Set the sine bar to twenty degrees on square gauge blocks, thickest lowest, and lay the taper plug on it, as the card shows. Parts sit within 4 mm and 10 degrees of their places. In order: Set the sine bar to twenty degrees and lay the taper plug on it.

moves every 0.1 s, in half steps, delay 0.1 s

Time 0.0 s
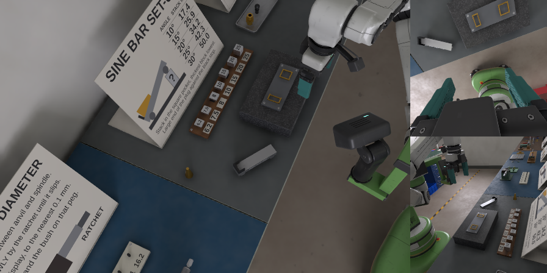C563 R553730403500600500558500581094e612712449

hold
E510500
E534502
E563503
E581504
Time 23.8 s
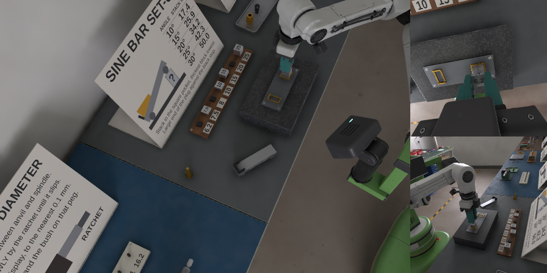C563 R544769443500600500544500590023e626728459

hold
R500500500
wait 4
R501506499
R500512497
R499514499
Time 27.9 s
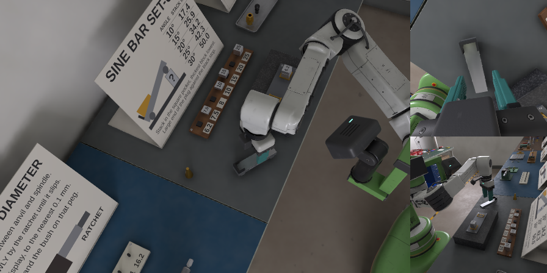C563 R517780378500600500450500587050e574733441

R498500493500498500500
R500498500
hold
hold
hold
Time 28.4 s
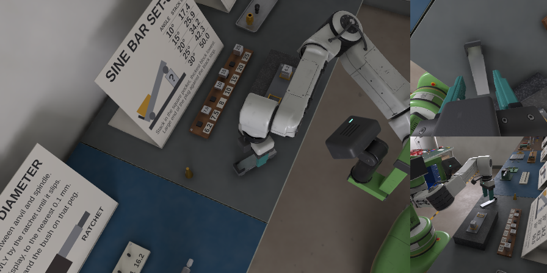C563 R517780377500600500449500586053e573733441

hold
R500508500500500500496
R500518500500500500490
R500532500
R500542500500500500485
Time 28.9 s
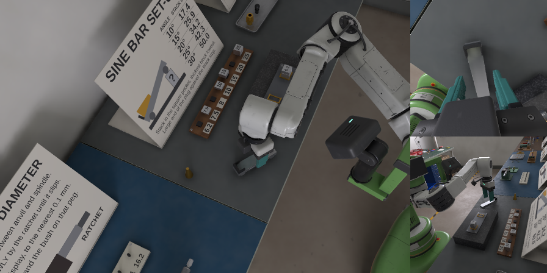C563 R516783377500600500449500586053e573735441

R500542500
R500536500
R501526499
R500516500
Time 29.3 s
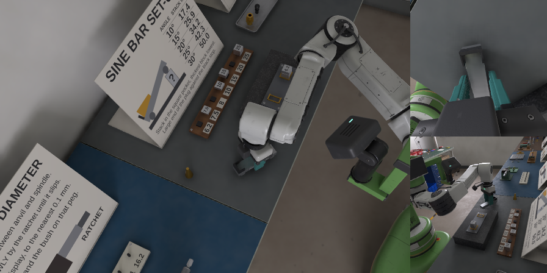C563 R517791377500600500449500586038e572739442

R500506500
R500502500
hold
hold
hold
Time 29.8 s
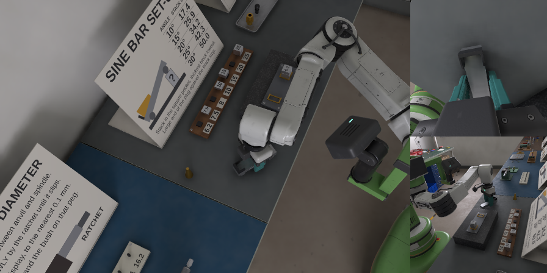C563 R517792377500600500449500586038e572740442

R500498500500500500462
hold
hold
hold
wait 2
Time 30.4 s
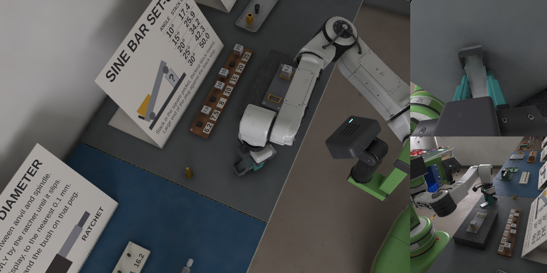C563 R516792377500600500449500586030e572740442

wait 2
R500488500e504484499
R501472501e506478497
R503442506500498500500e508466494
R506418514501496499500
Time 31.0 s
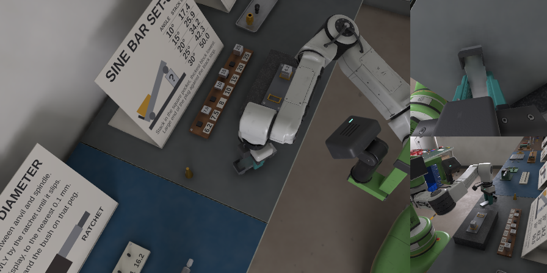C563 R517787378500600500449500586030e573736442

R518414539506488494500
R528428566507480490500
R535452587510472487500
R541472598511470486500e550490529
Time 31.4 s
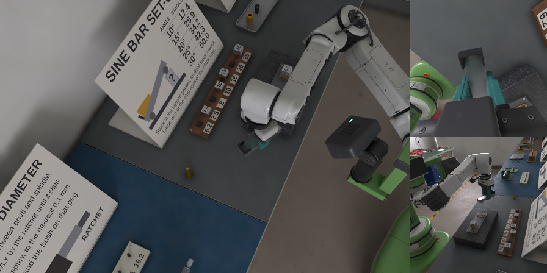C563 R522773390506600505438499578030e580731445

R543486603512468484500e561474526
R543490605514468486500e564472523
R543492605515468487500e561484523
R541492607517468488500e565476519
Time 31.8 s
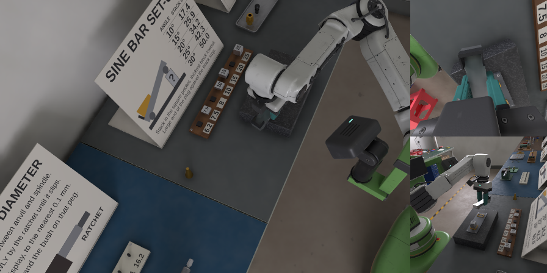C563 R529771409513598515423500564030e589727449

R538492598517470488500e561478515
R535492587515474490500e553490515
R525496563511480494500e537504514
R515496539508488497500e524504510
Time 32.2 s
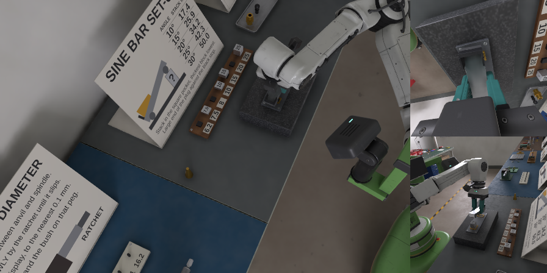C563 R538770430515595529411500546030e604725454

R506496520504494499500e510502504
Re504498501
hold
hold
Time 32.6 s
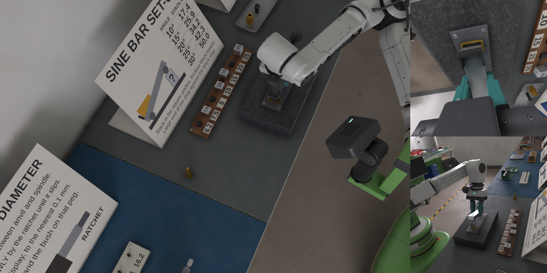C563 R538770432515594531410500544030e605725454

hold
R500502497
R501510499
R501512499e503498500
R501510499e504488496
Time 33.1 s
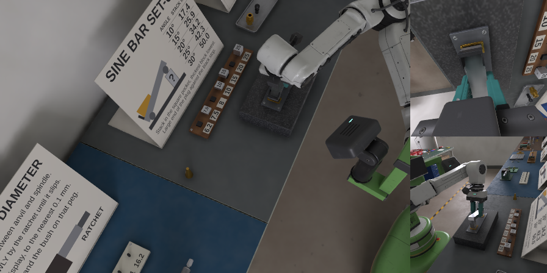C563 R538772432515594531410500544030e605726454

R501506499e506484494
R500506500e504482493
Re503486494
hold
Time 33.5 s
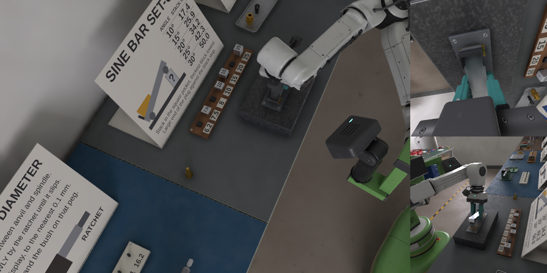C563 R538774432515594531410500544030e606724454

hold
R501500501500500500516
hold
hold
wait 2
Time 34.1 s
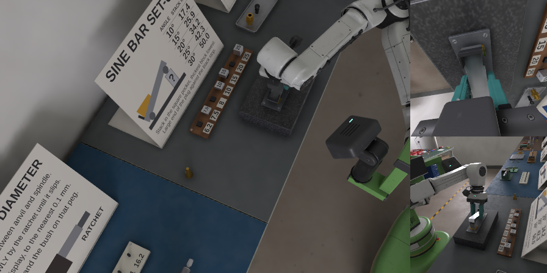C563 R538774432515594531410500544042e606723453

hold
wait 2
R497488494
R493476485501496499500
R481472459504484499500
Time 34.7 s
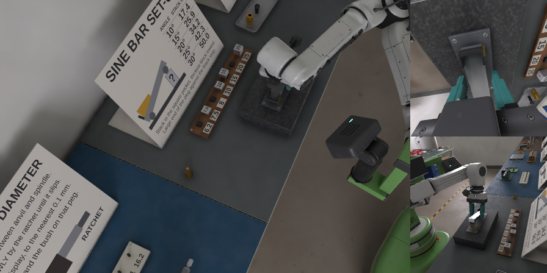C563 R538773431515594531410500543046e605722453

R469478434508472497500e449476470
R460488414511462497500e431480462
R456498405514456497497e423486456
R450508402516452498500e417494453
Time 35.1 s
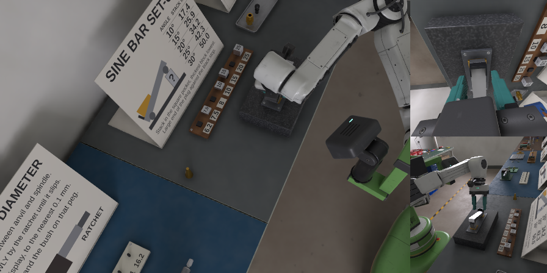C563 R531769417509591540403500523046e592718445

R446510403514450500500e419498449
R439512408513450501500e420504448
R432512412514452503500e421508443
R424510415514454505500e425512442
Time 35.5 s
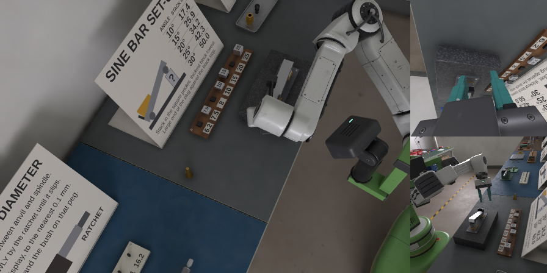C563 R521771400496587549400500492043e579718437

R418510418513454504500e431516442
R412510424513454504500e435520443
R408510428511454505500e443520444
R406512431511456508500e450522448
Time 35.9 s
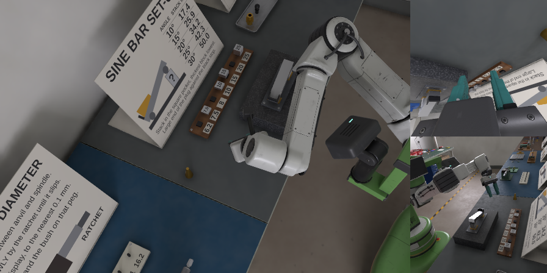C563 R502774380474581553410500456043e561722421

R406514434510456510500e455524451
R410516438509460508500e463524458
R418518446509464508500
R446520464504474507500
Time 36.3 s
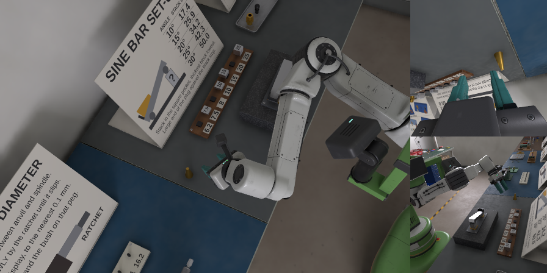C563 R485776368457576549425501434043e554725413

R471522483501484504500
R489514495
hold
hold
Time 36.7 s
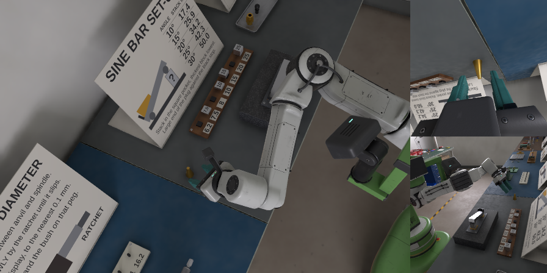C563 R478780363449573545435500424043e551729410

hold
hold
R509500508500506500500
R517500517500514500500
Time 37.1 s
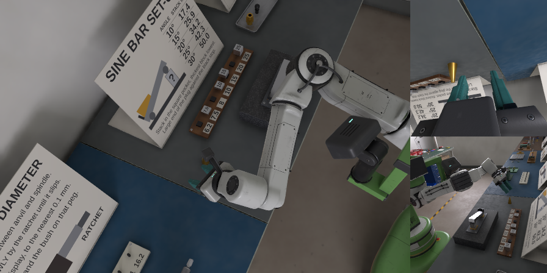C563 R477780363449573545435500424043e551729411

R530498526501526501500
R539498532501534501500
R537498528500530500500
R526498519500520500500e504490501
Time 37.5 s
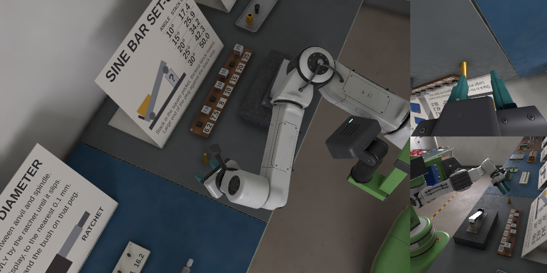C563 R484780368458573554421500438043e552729411

R513498510500510500500
hold
hold
R500500500
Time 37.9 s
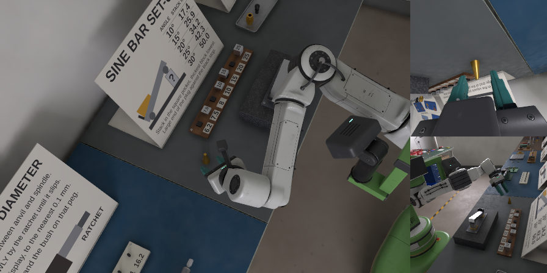C563 R487780370461573556417500444043e552728411

hold
R500504503
R499508510
R497518520500500500491
R493528530
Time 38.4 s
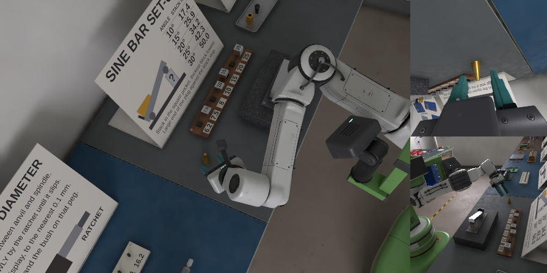C563 R486782372461573556417500444043e552729413

R489534531500500500482
R486530526
R489524520
R492516514
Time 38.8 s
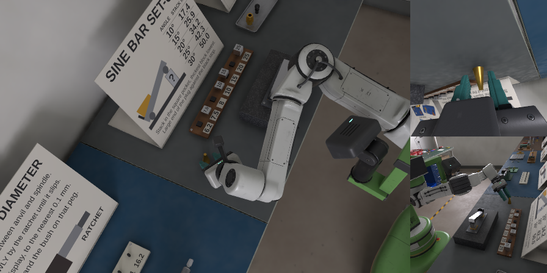C563 R484789378461573556417500444025e552733416

R496510507
hold
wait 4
R500498500
hold
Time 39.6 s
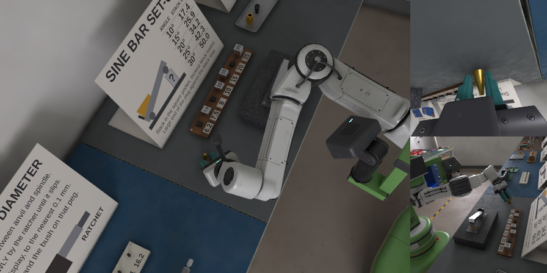C563 R483790379461573556417500444025e552734417

hold
hold
R500498500500500500496
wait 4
R501500499500500500496
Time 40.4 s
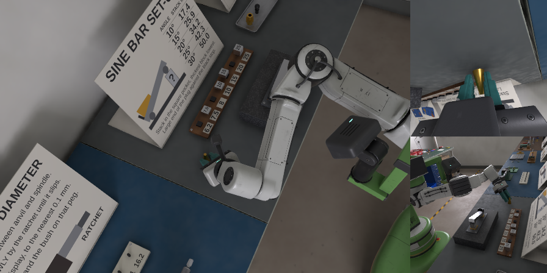C563 R483790379461573556417500444021e553734417

hold
R500500500500500500496
hold
R500500500500500500496
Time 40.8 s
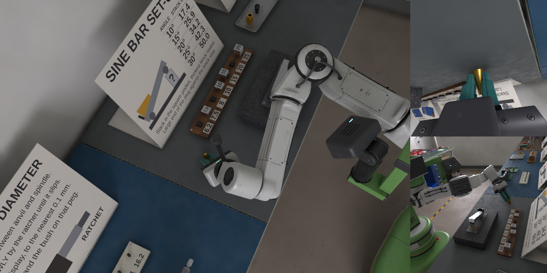C563 R483790379461573556417500444014e552734417

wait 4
R500486500
R501470501499502499500
R506444506497504497500e516466501
R516426512491508494500e524456507
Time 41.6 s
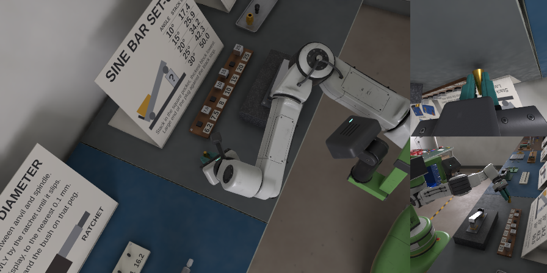C563 R484784379463574556417500445014e554730417

R534424528480518489500e536460526
R553438543467528485500e545474546
R563458550460532481500e550486557
R566472550457534481500
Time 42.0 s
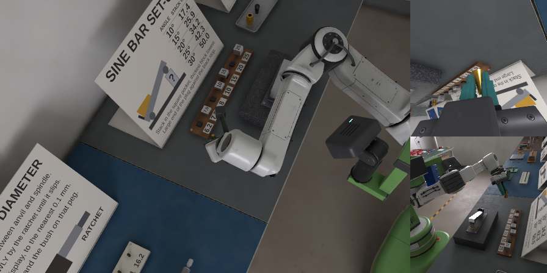C563 R493771387479587544409498459014e563724425

R564484551456536482500
R564490551456536485500
R563494550455536489500e566520570
R562494548455536492500e575522570
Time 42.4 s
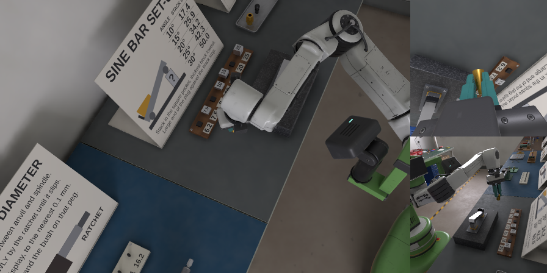C563 R506768397496598517401499484014e575727439

R560492547453534494500e580530569
R559492549452534498500e585540568
R557492547452536501500e593546565
R556490549453536505500e599552559
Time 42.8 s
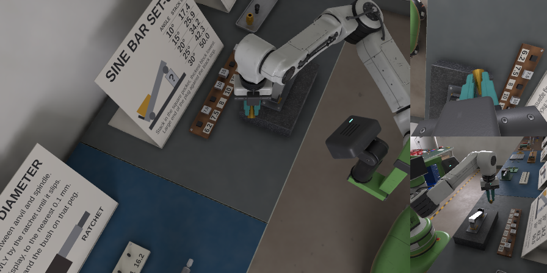C563 R518767407498599484400499509014e593735453

R553488549453534508500e603556552
R552488550455534509500e607562545
R547488546459532511500e598562534
R543488542463528512500e594558524
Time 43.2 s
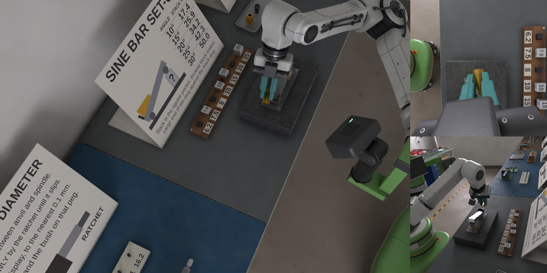C563 R528765416486590459405499531014e609744461

R532490531473520510500
R519494521483514506500
R507496507492506503500
R503498503
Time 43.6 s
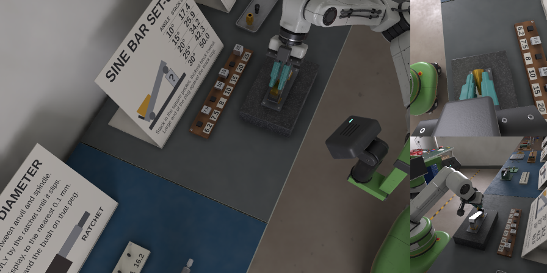C563 R534763422474580447410500544014e624753465

hold
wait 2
R499510501
R499518501
R500520500
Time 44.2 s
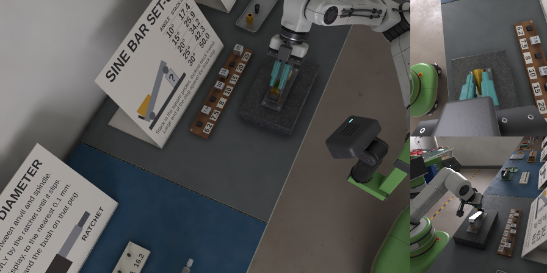C563 R534765422474580446410500544014e625755465

R500516500
R500514500
R500512500
R500510500
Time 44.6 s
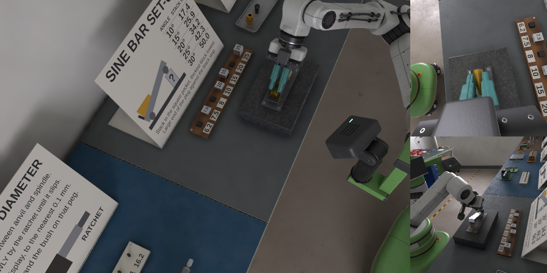C563 R533768422474580446410500544014e626758465

R500508500
hold
hold
R500502500500500500518
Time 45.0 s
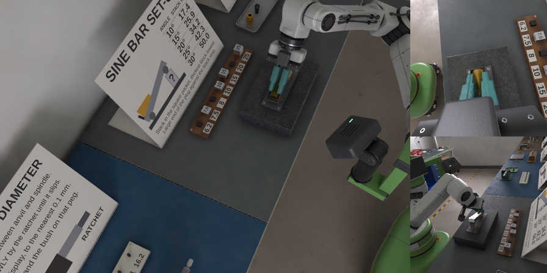C563 R533769422474580446410500544014e626759465

hold
hold
hold
hold
hold
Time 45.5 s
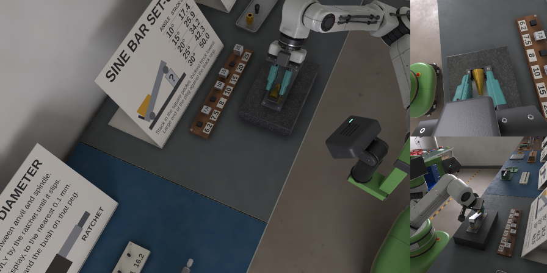C563 R533770422474580446410500544032e626759465

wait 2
R504490504
R507478513500500500505
R512462522e507472498
R515446528500500500514e508460497
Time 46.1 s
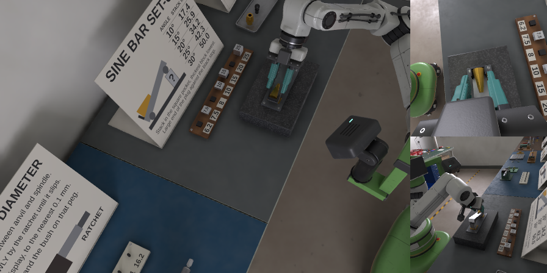C563 R534768423474580446410500544032e626758465

R516426529
R513414527500500500524
R510416524
R510426521500500500511e491452492
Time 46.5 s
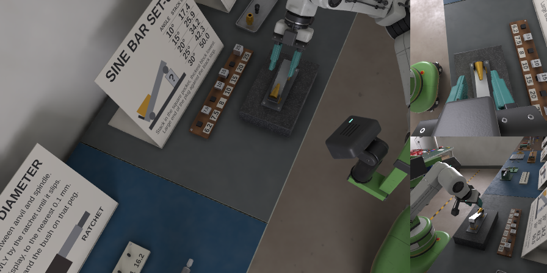C563 R537751430474580446410500544054e626747464

R509446514e496464493
R506466508e496478496
R501486504e497488497
hold
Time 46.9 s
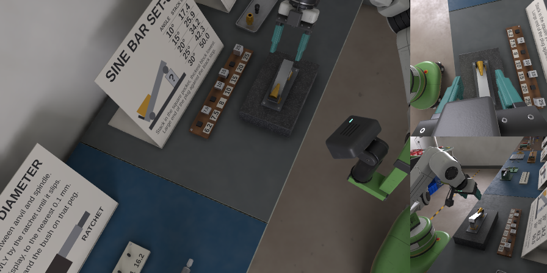C563 R539741433474580446410500544060e626741463

R500498500
hold
hold
hold
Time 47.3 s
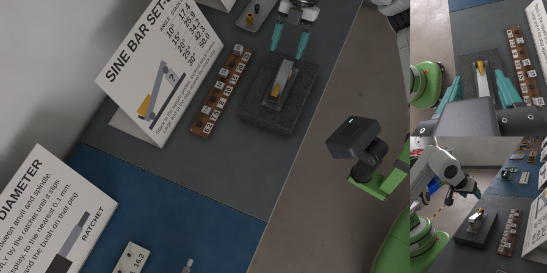C563 R539741433474580446410500544060e626741463

hold
hold
hold
hold
